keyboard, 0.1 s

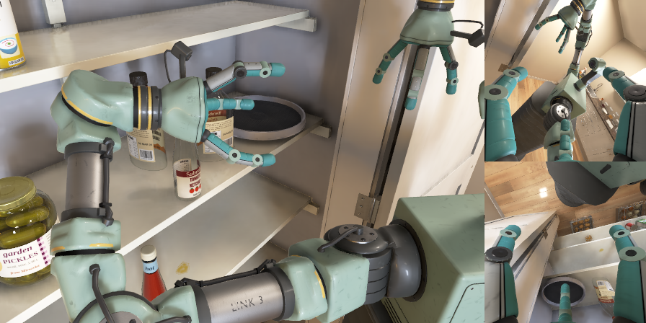R 344 247 708, 0 100 0, -99 0 -11, 142, tips 0 -82 147, 71 41 147, -71 41 147. L 33 220 513, 95 13 27, 20 -95 -25, 128, tips 0 72 147, 62 -36 147, -63 -36 147. Camera 509, 1 51 86, 100 -2 0

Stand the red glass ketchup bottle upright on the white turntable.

L> a19 f15 w7 i2 q6 x1
